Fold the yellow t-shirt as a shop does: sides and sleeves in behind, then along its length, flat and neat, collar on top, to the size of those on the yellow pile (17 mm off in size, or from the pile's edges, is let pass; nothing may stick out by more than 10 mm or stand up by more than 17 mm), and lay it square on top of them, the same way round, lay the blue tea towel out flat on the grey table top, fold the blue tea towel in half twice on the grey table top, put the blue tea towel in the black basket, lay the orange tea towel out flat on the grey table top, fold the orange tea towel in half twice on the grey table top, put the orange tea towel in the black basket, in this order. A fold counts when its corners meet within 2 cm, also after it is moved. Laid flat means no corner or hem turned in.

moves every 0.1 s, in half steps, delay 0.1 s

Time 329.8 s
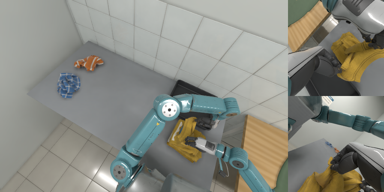C562 R570680277457587524424451543000t513536624i521548625m506551626e650673204 L589677306445578530432438538000t515462625i522450625m504452624e529619301

R518524490501500504500e506516473 L518526488505500507500
R518524490 L520526491503500507500
R516524490502500502500 L520526491503500507500
R516524490501500504500 L518526490503502505500
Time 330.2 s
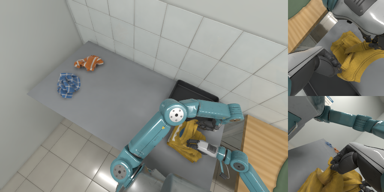C562 R573684275455586525425449542000t513536624i521548625m506551626e652677198 L592682304442575532435434536000t515462625i522450625m504452624e536622298

R513522492501500504500 L514522490503502505500
R511518496 L511518494503500505500e519520493
R509514495502500500500 L509514495e514522500
R505508497 L507510497502500502500e510520503
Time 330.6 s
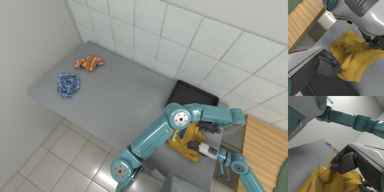C562 R576689273453584526427446542000t513536624i521548625m506551626e652681194 L595687302439571534438430535000t515462625i522450625m504452624e541626295

R502502498 L502504498
R500502500500500502500
hold
hold
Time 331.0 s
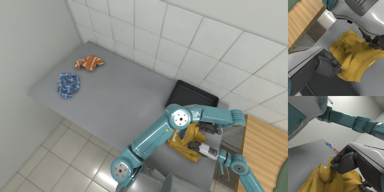C562 R577690273452584527427445541000t513536624i521548625m506551626e652682193 L596688302439571535438429535000t515462625i522450625m504452624e542629296

L500500500
hold
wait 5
R502500498 L502502498
R505502497 L505502497500500502500e508514499
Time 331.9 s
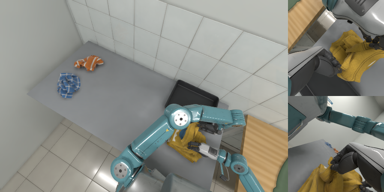C562 R577690273452584527427445541000t513536624i521548625m506551626e652682193 L596688302439571535438429535000t515462625i522450625m504452624e542629296

R507504495 L509506495501500504500e513522496
R511508494502500502500 L511508494e520518491
R513508492 L513510492503500505500e520520485
R514512490 L514514490503500505500e522524485
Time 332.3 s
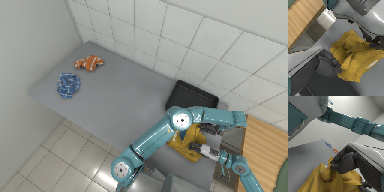C562 R578690272452583527427445541000t513536624i521548625m506551626e652683191 L598689301437569535439428534000t515462625i522450625m504452624e544632295

R515512492500498502500 L515516492503500505500e525524483
R513512494502498502500 L513514494503500505500e521522483
R511512494502500502500 L511514494503500505500e519522483
R511514494 L509516493501500504500e520524485
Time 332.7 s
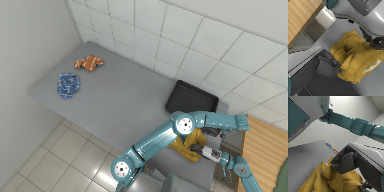C562 R581693270450582528428443540000t513536624i521548625m506551626e652685187 L601692299435566537442425532000t515462625i522450626m504452624e549637291

R511516494502500502500 L511518494501500504500e516526484
R511518494502500502500 L511520496
R511518494502500502500 L509520495502500502500
R509518495500500502500 L507522495504500503500
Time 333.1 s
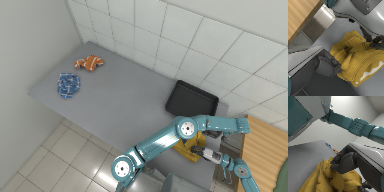C562 R584697269449581529429442539000t513536624i521548625m506551626e652687184 L603696298433564537444423531000t515462625i522450626m504452624e553642288

R507520497500500502500 L507522495503500505500e515528484
R507518497 L507518497
R505512497500500502500 L504514499
R502506498 L502508500
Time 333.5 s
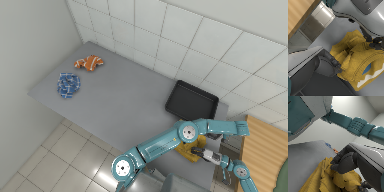C562 R585700268448580529430441539000t513536624i521548625m506551626e651690181 L604700297431562538446421530000t515462625i522450626m504452624e555647285

hold
R500502500
hold
hold
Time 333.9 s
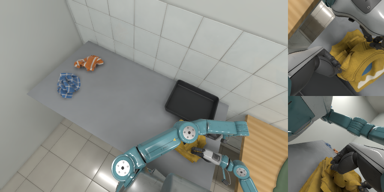C562 R585701268448580529430440539000t513536624i521548625m506551626e650690181 L604701297431562538446421530000t515462625i522450626m504452624e556648285

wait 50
Rt506537481i497477487m499486492 Lt505463480i496525486m501510494
R502500500500500498500t504523490i498489494m499496496 L500502500498500498500t503477489i498512494m501501498e499510510
R502502500499500496500t502501498i500511501m498510499 L500502500497500495500t500500497i499491500m499487500e491510519
R502502500497500493500t502488500i501515500m498517500 L502502500495500491500t499514500i499486500m498482501e486504524
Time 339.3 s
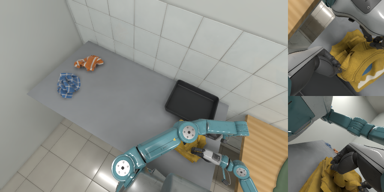C562 R585701268448580529430441539000t513537624i520549625m506552626e651690181 L604701297432562538445422530000t516462625i522450626m507450624e555648285

R502502498495500491500t503485501i503520500m499517500 L502502500494502487500t500516500i499480499m498481501
R502502498496500489500t501485501i502516499 L500502500490502484500t500515501i500483499m499487501
R502502500494500489500t500494501i500508500m500504500 L500500500488500482500t500506500i500492500m500495500
R502500500494500489500t500499500i500501500 L502498498490500482500i500499500m501500500
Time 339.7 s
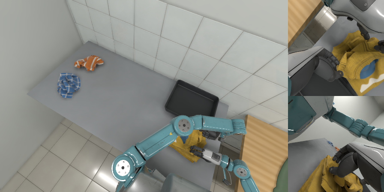C562 R586702268453584527426446541029t515525624i521568625m504569625e652688182 L605702297438570535439428535029t515475624i521431625m504431625e551648292

R500498498494500489500m500499500 L500498500490500482500i500502501m500501500
R500498498494500489500 L500498500489500480500m500501500
R500498500494500489500 L500498500489500480500e462496537
R500498500494500489500 L500496500489500480500
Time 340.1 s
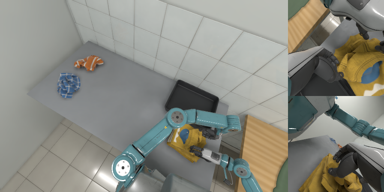C562 R587702267460589522422454543031t515524624i521569625m504570625e653684184 L605702297448580530430440540031t515476624i521430625m504430625e544648300

R502496500494500489500 L500496500489500480500
R500496500496500489500 L498496502489500480500
R498498500496500489500e504476513 L498498502488498482500
R498498500494500489500 L498498502488498484500
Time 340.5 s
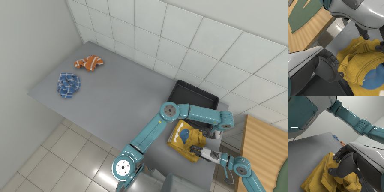C562 R587701267468593519419463545031t515524624i521569625m504570625e654681187 L606701297461589523422455544031t515476624i521431626m504430625e537648307

R498496502494500489500 L495496503490500484500
R497494504495500491500 L493494503492502485500
R493494503495500491500 L493494503492500487500
R493494503495500491500 L493494503492500487500
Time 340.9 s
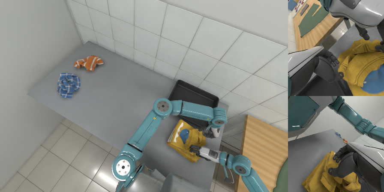C562 R587701267475596515416471546031t515524624i521569625m504570625e654676191 L605700297472595516418467546031t515476624i521431626m504430625e530650312

R495494503495500491500 L493494505492500489500
R495494503495500493500 L493494505495500491500
L495496503497500493500
R498498500498500498500
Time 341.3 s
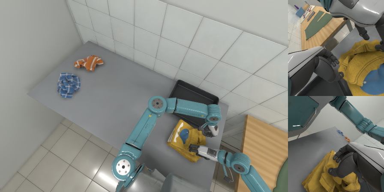C562 R586700268481597512415477547031t515524624i521569625m504570625e654673195 L604699297479597511415476548031t515476624i521431626m504430625e524651316

hold
hold
hold
R500494502499500496500 L496496501497500495500
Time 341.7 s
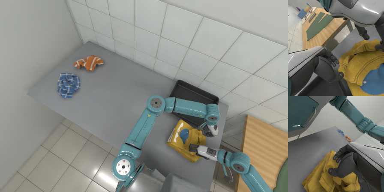C562 R586699268482598510415479548031t515524624i521569625m504570625e654673195 L604699298481598511415478548031t515476624i521431626m504430625e524652316

R497488504495500491500 L490488502495500491500
R493480507492500485500 L481480505492500487500
R488474510489500478500 L475476506488500482500
R486478514485500476500 L469480507487498480500
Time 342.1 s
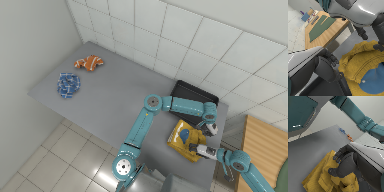C562 R585697268488599507413486548031t515524624i521569625m504570625e653669199 L602697298487599507414485549031t515476624i521431626m504430625e519652318

R482488515485500476500 L466488509487498478500
R479496517487500476500 L466496511489500478500
R475498521487500478500 L464500513489500480500
R468500524487500478500 L461502515488500482500
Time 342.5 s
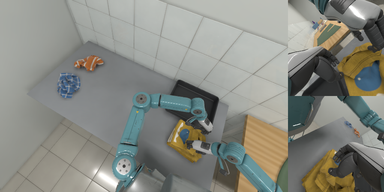C562 R582694271506600497413507548031t515524624i521569625m504570625e648660212 L596694299503600499413503549031t515476624i521431626m504430625e505656323

R466500527489500478500 L461502516489500480500
R461500529489500478500 L461502516489500480500
R461500529489500480500 L461502515488500482500
R468500522492500485500e453472542 L470502512492500487500
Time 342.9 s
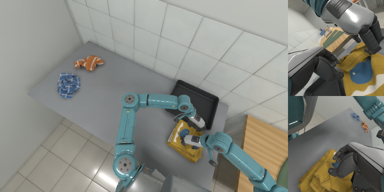C562 R577694276520597489415523547031t515524624i521569625m504570625e638653225 L589694302516598492414518548031t515476624i521431626m504430625e490663324

R480500515495500491500 L481502507495502491500
R493502507499500496500 L493500503
R498502502
R500500500
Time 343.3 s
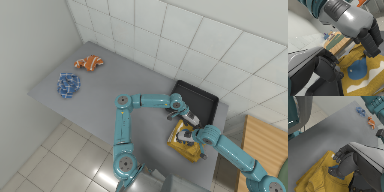C562 R571694280530594483418534546031t515524624i521569625m504570625e630649232 L584694304525596486416528547031t515476624i521431626m504430625e483666324

hold
Rt500502500i500499500m500498500 Lt500499501i500504500m500502501
Rt500508500i500493500m500492500 Lt500493501i500509500m500508501
Rt500511500i500489500m500489500 L498500500t500489500i500512500m500512500
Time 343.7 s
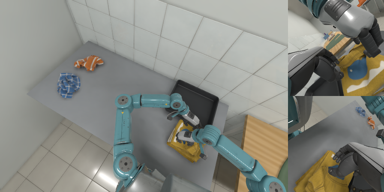C562 R571694280530594484418534546029t515525624i521569625m504569625e631649232 L584694304524596486416528547029t515476624i521432626m504431626e483666324

R498500502t500511500i500489500m500489500 L498500500498500500500t500488500i500506500m500509500
R498500502498500498500t500503499i500498499m500499499 L498500502498500498500t500495499i500506499m500507499
R497502504t501515495i499491497m500495498 L496502501t500496500
R495502503499500496500t500502500i500498500m500498500 L494502501498500498500t500498499i500504499
